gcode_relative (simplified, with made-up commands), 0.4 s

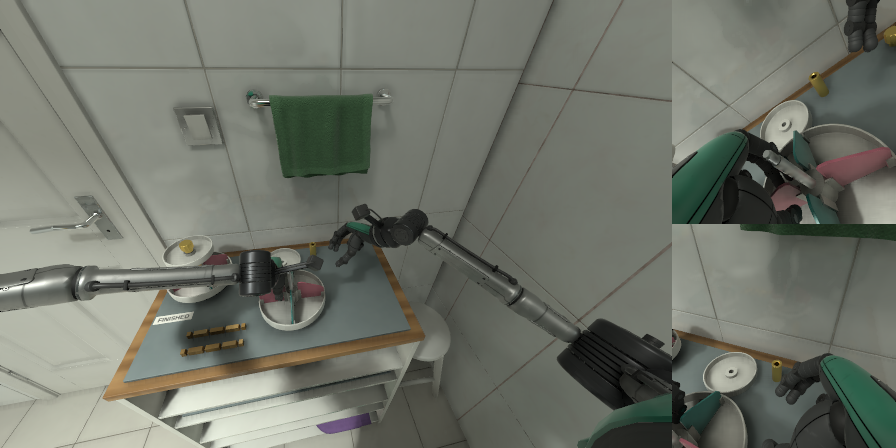R 535 -97 133, -2 56 -83, 100 3 0, 45, tips 15 17 124, 24 77 126, 6 77 126, -10 40 66, -21 39 60. L 490 59 76, 3 -2 -100, -100 -9 -2, 24, tips 14 -28 124, 23 -67 125, 7 -66 125, -10 -41 65, -22 -38 59. Base. Camera 115 -15 553, 79 -15 -60, -17 -98 1

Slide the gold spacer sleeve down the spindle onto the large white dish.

T1 G91 G1 X90.1 Y20.5 Z-26.6 A-0.6 B0.0 C-15.4 S45.9
T2 G91 G1 X-7.8 Y13.9 Z52.6 A-4.0 B0.5 C-2.5 S23.8
